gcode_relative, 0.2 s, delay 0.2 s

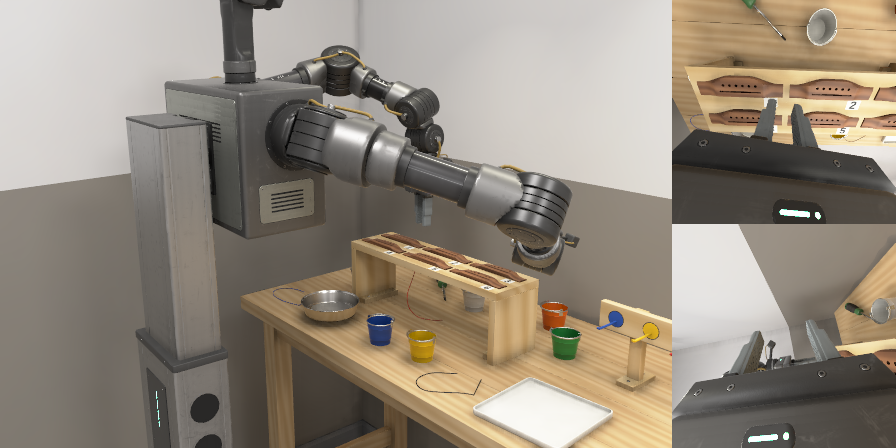R 627 -227 293, 61 80 0, 0 0 -100, 60. L 553 25 242, 0 0 -100, -15 -99 0, 22. Base. Camera -615 -1332 726, 53 80 -27, 83 -56 -2

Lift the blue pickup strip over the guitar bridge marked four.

T1 G91 G1 X0.1 Y0.5 Z-0.5
T2 G91 G1 X0.1 Y0.4 Z0.1
M100 (base) -17.3 -0.6 4.0
